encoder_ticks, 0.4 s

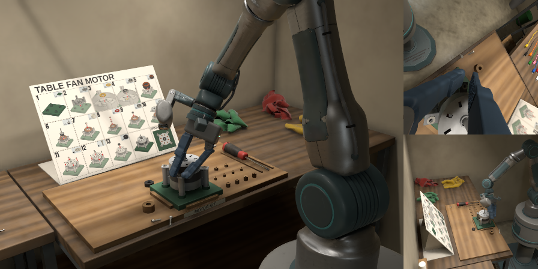R joints 3 13 124 41 54 18, 439 110 105, -3 54 -84, 76 56 33, 14. Torso joints 52. Base. Camera -441 611 579, 78 -51 -35, -56 -83 -2
2084,2200,3460,2514,2668,2252,14,52,0,0,2048

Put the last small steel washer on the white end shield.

2078,2186,3433,2478,2714,2268,26,52,0,0,2048
